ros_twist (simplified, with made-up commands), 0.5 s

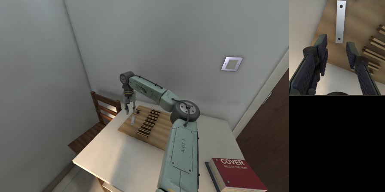R 756 221 115, 0 0 -100, 20 -98 0, 32. Base. Camera 244 17 552, 85 17 -50, 20 -98 0

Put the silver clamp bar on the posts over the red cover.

twist: {linear: {x: 0.031, y: -0.008, z: -0.105}, angular: {x: 0.00, y: 0.00, z: -0.05}}
gripper: {position: 0.032}
cmd_vel: {linear: {x: 0.000, y: 0.000}, angular: {z: 0.000}}
